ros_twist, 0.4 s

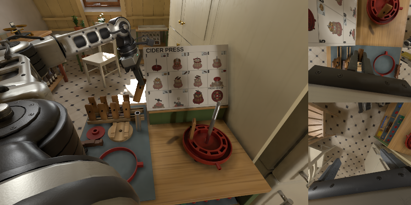R 369 -283 458, 0 0 -100, 0 100 0, 110. L 388 523 277, 24 -20 -95, -66 -75 -1, 11. Base. Head 52 37. Camera 94 68 569, 50 63 -60, 78 -62 0

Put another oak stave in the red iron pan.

right_twist: {linear: {x: 0.000, y: 0.000, z: 0.000}, angular: {x: 0.00, y: 0.00, z: 0.00}}
right_gripper: {position: 0.110}
left_twist: {linear: {x: 0.015, y: -0.231, z: 0.001}, angular: {x: 0.13, y: 0.12, z: -0.39}}
left_gripper: {position: 0.000}
cmd_vel: {linear: {x: 0.000, y: 0.000}, angular: {z: 0.000}}
head: {pan: 0.00, tilt: 0.00}
